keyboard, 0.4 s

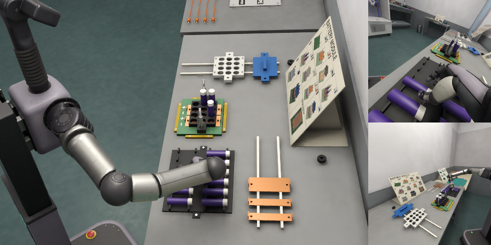R -102 1221 1093, -50 87 5, 10 0 99, 17, tips 13 19 104, 13 60 105, 5 37 62, -8 34 55. Base. Camera 1263, -6 67 74, 100 9 0

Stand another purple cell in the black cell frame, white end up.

> f14 z2
